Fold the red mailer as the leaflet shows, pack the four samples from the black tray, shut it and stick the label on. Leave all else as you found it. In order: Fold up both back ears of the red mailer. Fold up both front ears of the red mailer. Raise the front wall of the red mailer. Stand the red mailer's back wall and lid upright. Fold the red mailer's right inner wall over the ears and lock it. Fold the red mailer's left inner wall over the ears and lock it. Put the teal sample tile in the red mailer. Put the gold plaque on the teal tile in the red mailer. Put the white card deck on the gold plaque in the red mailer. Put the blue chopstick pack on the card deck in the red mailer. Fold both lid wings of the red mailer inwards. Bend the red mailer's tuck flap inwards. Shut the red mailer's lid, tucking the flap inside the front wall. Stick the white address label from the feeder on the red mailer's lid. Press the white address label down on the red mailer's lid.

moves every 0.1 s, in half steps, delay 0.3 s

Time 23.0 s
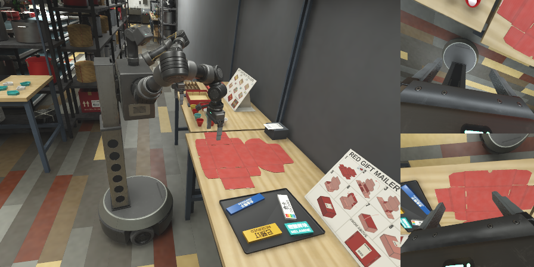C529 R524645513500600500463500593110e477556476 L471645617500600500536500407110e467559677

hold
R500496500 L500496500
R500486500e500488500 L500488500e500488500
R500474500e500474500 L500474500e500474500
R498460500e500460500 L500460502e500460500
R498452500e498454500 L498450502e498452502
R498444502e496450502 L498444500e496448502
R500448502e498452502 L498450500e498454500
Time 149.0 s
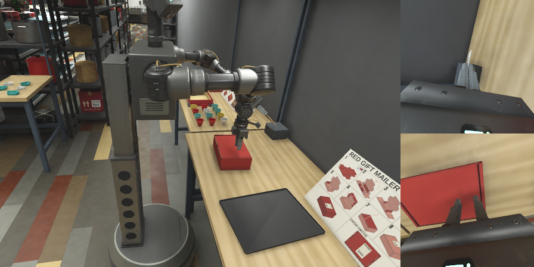C529 R559669523500600500516500401028e561563473 L609651596576556468438577485000e513581653

L427502421500506500500
L425502421500506500500e506514490
R502500500 L427502421500506500500e510514486
R510502496500502500500 L425504419500506500500e513522482
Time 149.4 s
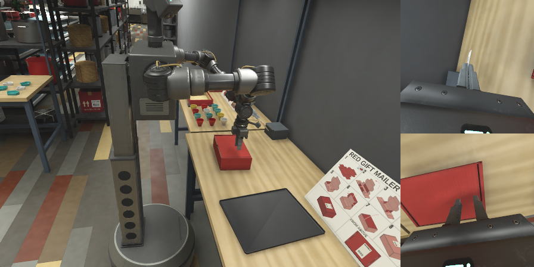C529 R559669522500600500516500401028e561563473 L593652579575556465437577487000e512584654

R520504495 L427502419498506500500e515528477
R528504493500504500500 L425502419498506500500e517530473
R528502495 L425502417500506500500
R528504495500504500500 L425502419500506500500
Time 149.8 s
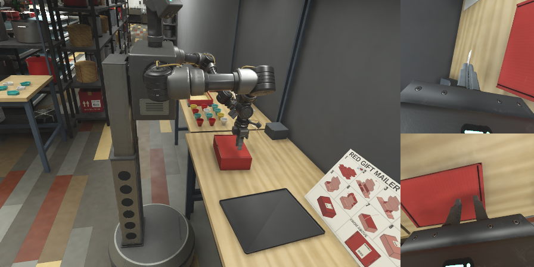C529 R561669522500600500515500401028e561563473 L578652563574556462437577489000e514587650

R524504495 L425502419500506500500
R516502497 L427502421
L431502425500502500500e502582446
L454502452e497562462
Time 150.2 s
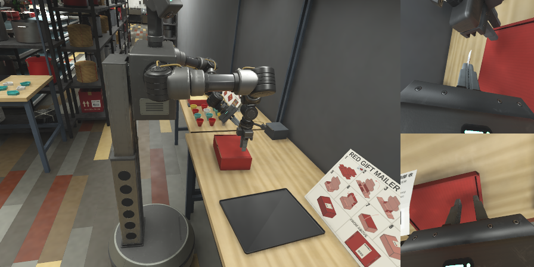C529 R567670521500600500512500401028e561564472 L563652547572556459436577492000e517597643

L483500483
L500500498
hold
hold
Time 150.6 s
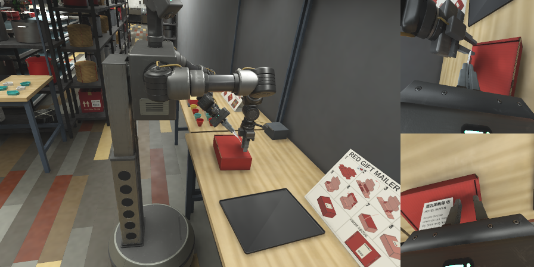C529 R567670521500600500512500401028e561564472 L553653537572556459436576493000e518608635

hold
hold
R498500500 L498498502
R498500500
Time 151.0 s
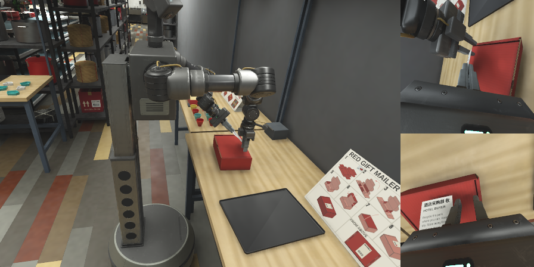C529 R567670521500600500512500401028e561564472 L553653537572556458436577492000e517608635

hold
hold
hold
L500518500
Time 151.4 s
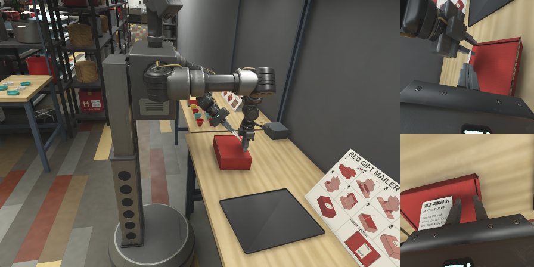C529 R567670521500600500512500401028e561564472 L553653537572556458436577492000e517608635

L498536498
L490542498
L482534497
L474534497
R498500506 L472540497e463556483
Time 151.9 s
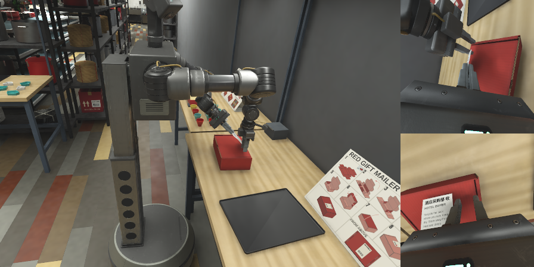C529 R567670521500600500512500401028e561564471 L552657537572556458436576493000e513615635

R495502538 L474544497e467548483
R491508572 L480546499e472538487
R491520588 L486544500
R489528578 L494536502
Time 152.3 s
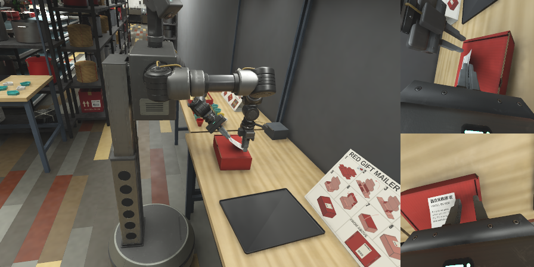C529 R567670522500600500512500401028e560564474 L547665536572556458436576493000e507625632

R494528544 L498520500
R498526514 L498508498
R502520498
R500514498
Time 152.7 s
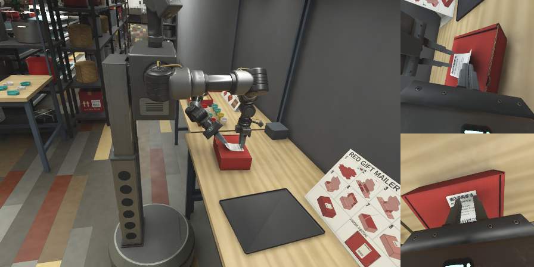C529 R565674538500600500512500401028e557570488 L545673536572556458436577492000e503630631

hold
hold
L500500500500500500513
hold
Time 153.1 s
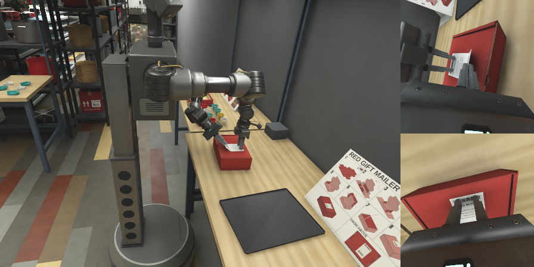C529 R565678538500600500512500401028e556572489 L545673536572556458436577492000e503630631

hold
R500506500
L498498500
L494496504
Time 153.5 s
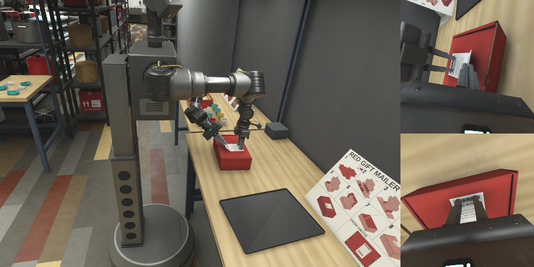C529 R565678538500600500512500401028e556572489 L545674536572555458436577492013e503630631

R500504500 L490492508
R500498500 L480482513
R494492500 L471476525
R472490497 L472478551502498504500e476484543
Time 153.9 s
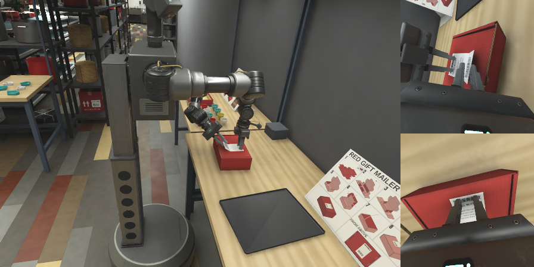C529 R565678538501600500512500401028e556572489 L544673536572556458436577492013e502631631

R450494494 L481484575502498508500e491444572
R458506495 L491486588504498514500e517398587
R484516497 L495486588505496522540e535362587
R500514498 L501482584505494526540e543338576
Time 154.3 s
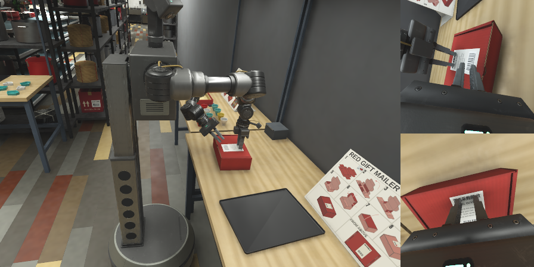C529 R562676538500600500512500401028e557571488 L539669544571557459435575492013e498627640

L505480582507494528540e542332556
R502500498 L507478582507494528540e539334537
R500492498 L511476588509492530528e527350527
R482488495 L513474591509492530500e503380524
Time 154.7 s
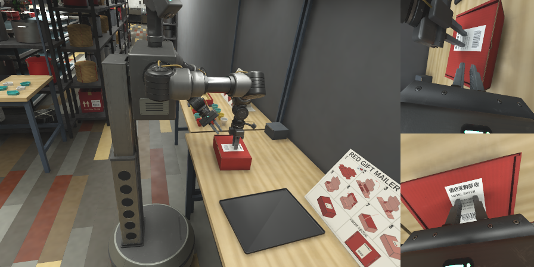C529 R558678537500600500512500401028e557572487 L538665561563568463425566492024e504599655

R456492494 L513470593509492532500e489394526
R454504494 L511470592509494532500e477408521
R476514497 L511470588509494530500e473428521
R494514498 L515470589509492530500e469442519
